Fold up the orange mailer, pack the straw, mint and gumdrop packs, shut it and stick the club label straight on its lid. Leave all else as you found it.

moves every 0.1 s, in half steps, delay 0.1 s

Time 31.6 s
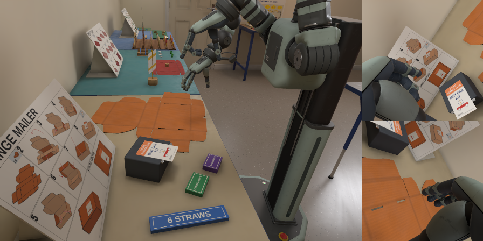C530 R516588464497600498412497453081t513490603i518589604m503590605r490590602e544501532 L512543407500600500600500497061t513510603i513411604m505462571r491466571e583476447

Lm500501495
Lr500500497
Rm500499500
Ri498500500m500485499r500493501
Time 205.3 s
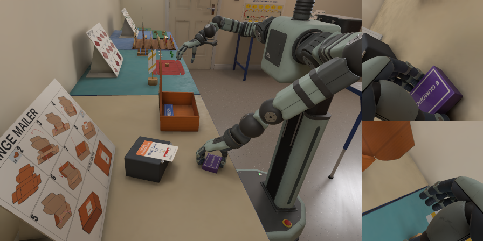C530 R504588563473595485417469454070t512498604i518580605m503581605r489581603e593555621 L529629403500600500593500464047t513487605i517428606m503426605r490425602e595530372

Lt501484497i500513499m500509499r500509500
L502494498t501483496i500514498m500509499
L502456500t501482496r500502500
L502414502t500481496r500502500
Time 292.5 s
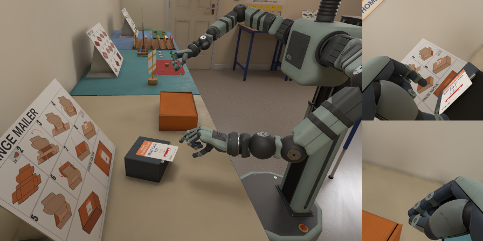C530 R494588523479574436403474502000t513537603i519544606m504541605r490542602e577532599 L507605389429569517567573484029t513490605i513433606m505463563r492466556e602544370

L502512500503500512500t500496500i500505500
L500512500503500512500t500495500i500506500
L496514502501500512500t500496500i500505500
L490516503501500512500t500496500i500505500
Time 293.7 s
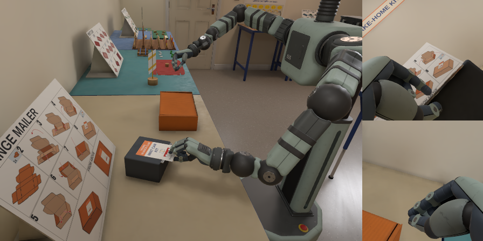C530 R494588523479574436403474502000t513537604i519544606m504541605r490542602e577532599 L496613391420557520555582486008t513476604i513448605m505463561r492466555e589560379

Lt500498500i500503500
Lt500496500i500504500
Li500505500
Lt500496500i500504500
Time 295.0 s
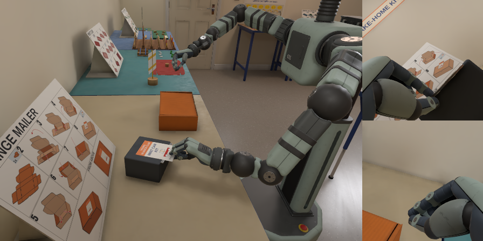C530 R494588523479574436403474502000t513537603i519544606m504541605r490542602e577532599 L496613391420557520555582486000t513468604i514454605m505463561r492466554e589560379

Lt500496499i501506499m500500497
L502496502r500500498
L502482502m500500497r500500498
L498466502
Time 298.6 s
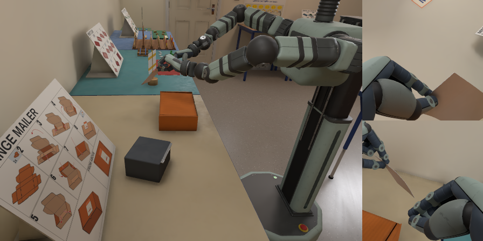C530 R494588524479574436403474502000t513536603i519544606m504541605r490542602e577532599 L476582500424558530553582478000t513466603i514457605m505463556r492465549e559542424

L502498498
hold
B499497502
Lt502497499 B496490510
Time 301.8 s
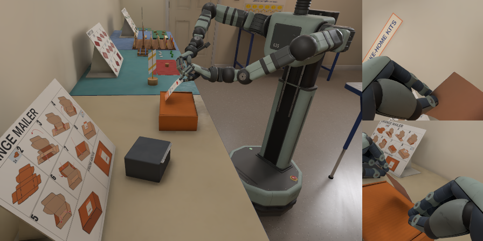C530 R504591518513574434415474454000t513537603i519544606m504541605r490542602e537533624 L500592488419558488557582508000t514466604i514457605m505463556r492465549e608550469

L534546505
L538544505e506532499
L532546505
R502498500 L522542502502500496500
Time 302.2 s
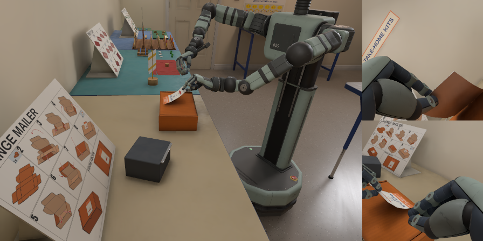C530 R505590518513574434415474454000t513537603i519544606m504541605r490542602e537533624 L506602489419558489557582508000t514466604i514457605m505463556r492465549e608556469

L514534501503502494500
L508520501
hold
hold
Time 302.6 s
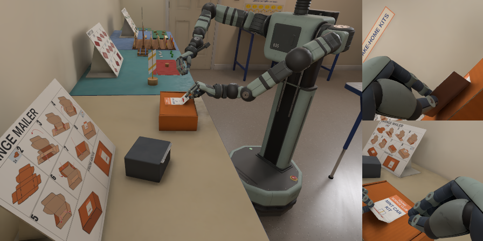C530 R504591518513574434415474454000t513537603i519544606m504541605r490542602e537533624 L508609489421560490559580508000t514466604i514457605m505463556r492465549e609558469

hold
hold
hold
R504498498
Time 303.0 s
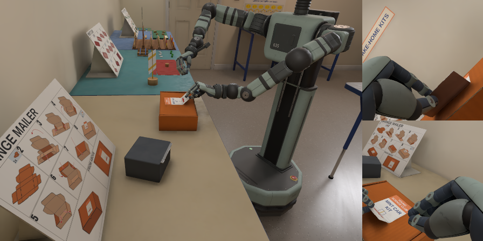C530 R504591518513574434415474454000t513537603i519544606m504541605r490542602e537533624 L508609489421560490559580508000t514466604i514457605m505463556r492465549e609558469

hold
hold
hold
R492512457 L504498500500502500500
R481526416 L504498502500504500500
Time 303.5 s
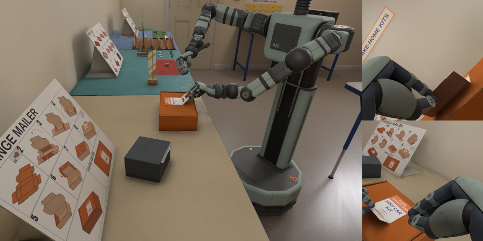C530 R504591517513574434415474454000t513537603i519544606m504541605r490542602e536533620 L508609489421560490559580508000t514466604i514457605m505463556r492465549e609558469

R479534396 L502500502500506500500
R477534396
R478534402500500502500 L502496504500502500500
R481534414 L504496504500502500500
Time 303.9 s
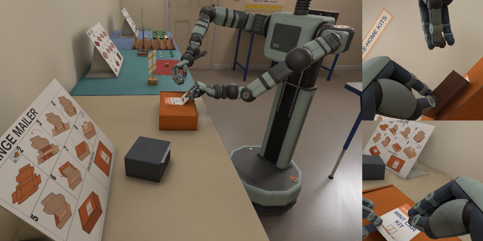C530 R499598495514574434415475454000t513537603i519544606m504541605r490542602e533538597 L508609490420560492560580506000t514466604i514457605m505463556r492465549e609558469

R491536443500502502500
R496540474
R499540494
R502534502
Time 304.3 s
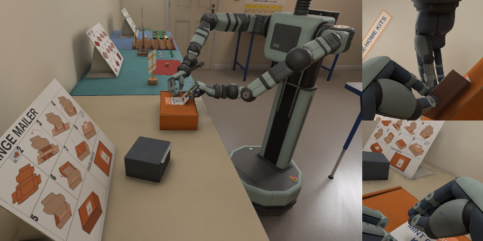C530 R496607485513574434415474454000t513537603i519544606m504541605r490542602e534546586 L508609490420560493560580506000t514466604i514457605m505463556r492465549e609558469

R504518502
R504512502 Lt501497500
Lt500499500i500501500
Lt500500499i500499500
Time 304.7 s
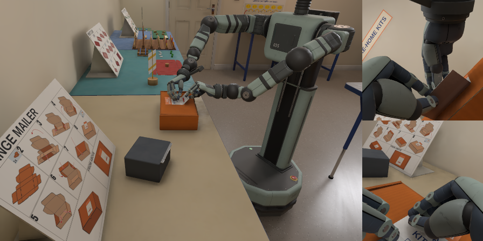C530 R496609484512574433415473455000t513537603i519544606m504541605r490541602e534547586 L508609490420560493560580506000t514467604i514457605m505463556r492465549e609558469

Lt500501500
Lt500501500i500499500
Lt500501500i500498500
Lt500503500i499496500
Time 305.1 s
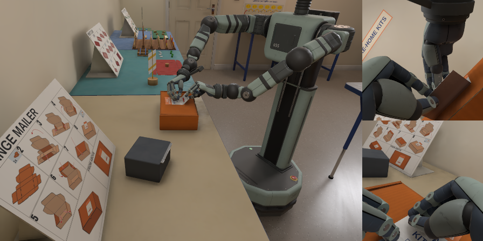C530 R496609484512574433415473455000t513537603i519544606m504541605r490541601e534547586 L508609490420560493560580506000t514468604i514456605m505463556r492465549e609558469

Lt500508500i499492500m500500502r500500502
Lt499510500m500501503r500501504
Lt499510500i499495500m500501503r500501504
Lt499507500m500501503r500501503
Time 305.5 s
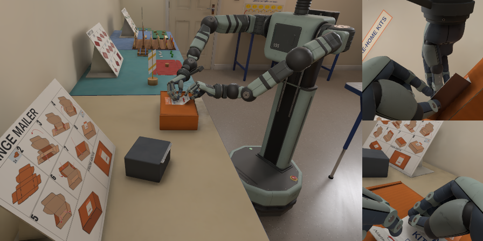C530 R496609484512574433415473455000t513537603i519544606m504541605r490541601e534547585 L508609490420560493560580506007t513476604i513449605m505464558r492466552e609558469

L506498501t499505500m500500502r500500502
L512498501t499502501i500499500m500500502
L516494501r500500501
L518494502t499499500m500499501
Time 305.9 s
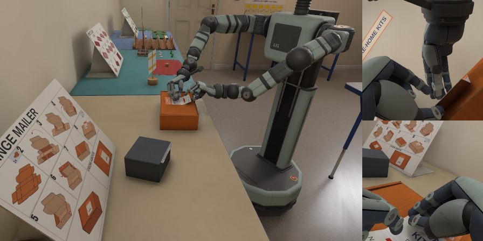C530 R496609484512574433415473455000t513537603i519544606m504541605r490540601e534547585 L509609490420560493560580506013t513481605i513447605m505464561r492466555e609557468

L518494502t499498500m500499501
L518494500i500498500
Rr499504502 L522494502t500497500
L528496504t500499500i500497500
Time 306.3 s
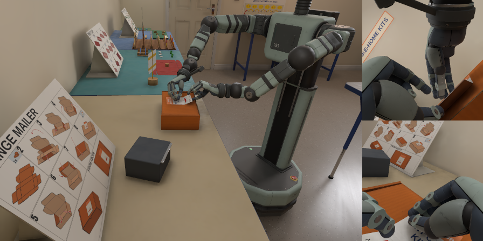C530 R496609484512574434415473454000t513537603i519544606m504541605r491538600e534547585 L513607490420560493560580506012t512480605i513446605m505463562r492466555e610555466

L532498505t500499500
L532498503
L520496502
hold
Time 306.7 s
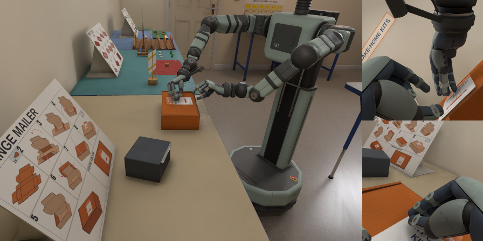C530 R496609484513574434415473454000t513537603i519544606m504541605r490538600e534547585 L519607491420560493560580506012t513478605i513443605m505463562r492466555e611553465

hold
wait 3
L500502502
hold
hold
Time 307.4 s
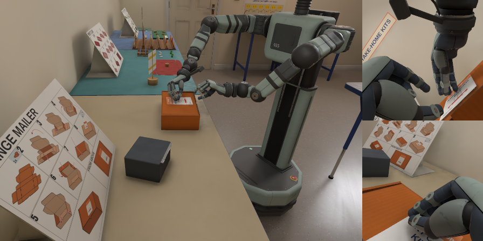C530 R496609484513574434415473454000t513537603i519544606m504541605r490538600e534547585 L519607491420560493560580506012t513478605i513443605m505463562r492466555e611554465

Ri500498499
hold
R497508506 L505502492
R475494506 L516516459500504504500e519518484
R455484508t499501499 L524532430499506506500e530534477
R466494503500498500500 L507546440
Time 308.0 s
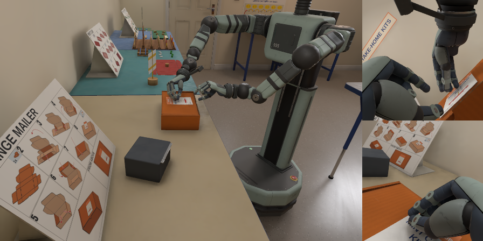C530 R493609485513574434415474454000t513537603i519544606m504541605r490541601e535547585 L521610485419559494559581505012t513478605i513443605m505463562r492466555e615557462

R490514501 L486548473500502504500
R502516502 L484530495
R506512505
R522512506 L500500502
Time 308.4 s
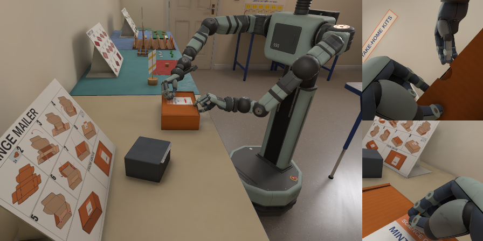C530 R489609485513574434415473454000t513536603i519544606m504541605r490541601e535549584 L518617480418557495557582504012t513478605i513443605m505463562r492466555e614564464

R540514505e497504514
R554514507t499502500 L502500500
R556516507
R554516505
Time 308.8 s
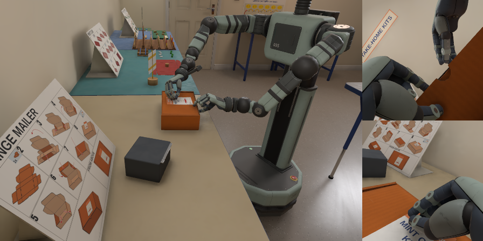C530 R496609486512574434415473454000t513537603i519544606m504541605r489545603e534547588 L519617480418557495557582504012t512478605i513443605m505463562r492466555e614564464

R554516505i499498499
R556518505r500499499
R556518507r500498499 Li499501500
R556518507r500498499
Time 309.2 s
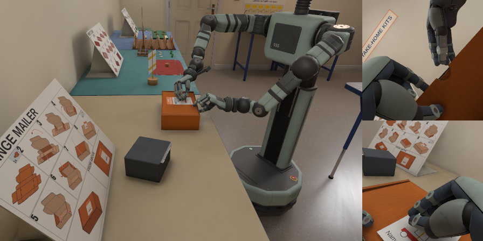C530 R506609486512574433415472454000t512537603i519544605m504541605r489546603e534545590 L519617480418557495557582504012t512478605i513443605m505463562r492466555e614564464

R552518504r500498499
R538518503r500498499
Rr500498499
Rr500498499
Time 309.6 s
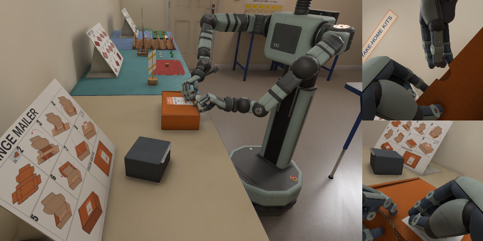C530 R514610486512574433416472454000t512537603i518544605m504541605r489549603e533545590 L519617480418557495557582504012t512478605i512443605m505463562r492466555e614564464

R508510505r500498500 L506494499t500501500i500499500
R507482513t500499500i500499500m500501500 L526472498
R504452524t499497500i500501500m499503500 L547450496
R499444536t499492500i500505500m499508500r500501499 L549448492t500503500i500497500
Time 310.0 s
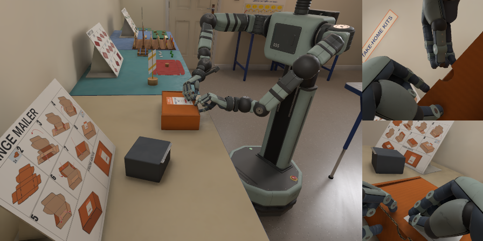C530 R514608488513574434415474453000t513536603i519545606m504541605r489548603e533541593 L522614479418557495557582504013t512479605i512443605m505463562r492466555e616558461

R498462546t499495501i500502500m500504500r500499500e498480550 L539460487t500501500i500499500
R496478550t500494501i499504500m500505500r500502500e498494548 L529468484t500504500i500496500
R494480548i499503500r500502500 L526470482t500501500i500499500
R494480548t501495500i499506500m500506500r500506500 L528470480t500503500i500496500
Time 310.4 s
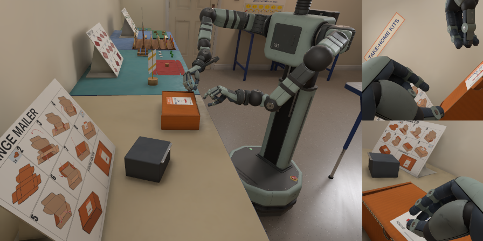C530 R513600497513574434415474454006t512530604i518548606m503548605r489548602e533537605 L530605476418557495557582504018t512482605i512440605m505463562r492466555e621550456

R496480548t500499500i500502500m500502500r500502500 L530470482t501500500i500499500
R498476548t501497500i500503500m500504500r500504500 L530468482t500504500i500496500
R498478548t500499500i500501500m500502500r500502500 L530468482t500501500i500499500
R496480548t500495500i500505500m500505500r500505500 L530470482t500504500i500497500
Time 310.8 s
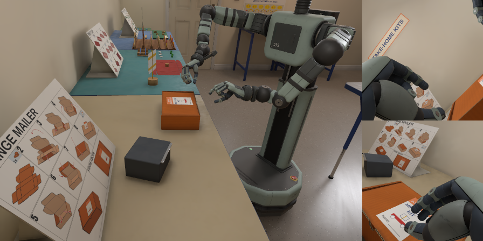C530 R512596508513574434415474454013t512526604i518552606m503552605r489553602e535534616 L536599472418557495557582504021t512484605i513437606m505463562r492466555e626544452

R494480548t500499500i500501500m500501500r500501500 L526472482t500506500i500494500
R496480548t500496500i500504500m500504500r500504500 L517482489t500507500
R496482544500500498500t500494500i500506500m500506500r500506500
R498488526t500492500i500508500m500508500r500508500 Lt500502500
